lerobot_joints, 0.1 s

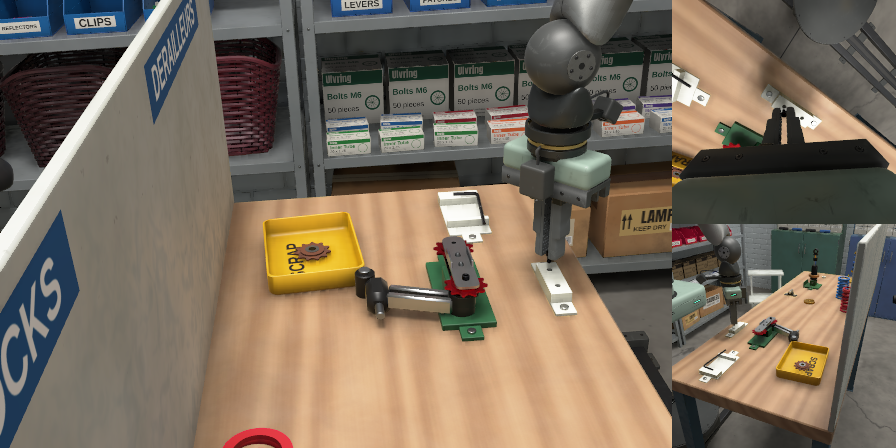R joints 29 22 28 131 -21 30 -25, 411 -22 49, 0 0 -100, -65 76 0, 7. Torso joints 495. Camera 662 826 529, 0 -89 -46, -100 4 -6
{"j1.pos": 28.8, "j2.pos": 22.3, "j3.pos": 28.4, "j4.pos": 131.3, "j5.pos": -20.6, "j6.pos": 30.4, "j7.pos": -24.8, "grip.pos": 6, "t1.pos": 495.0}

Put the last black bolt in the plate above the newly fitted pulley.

{"j1.pos": 34.6, "j2.pos": 20.2, "j3.pos": 34.8, "j4.pos": 129.4, "j5.pos": -19.5, "j6.pos": 35.4, "j7.pos": -41.0, "grip.pos": 0, "t1.pos": 495.0}
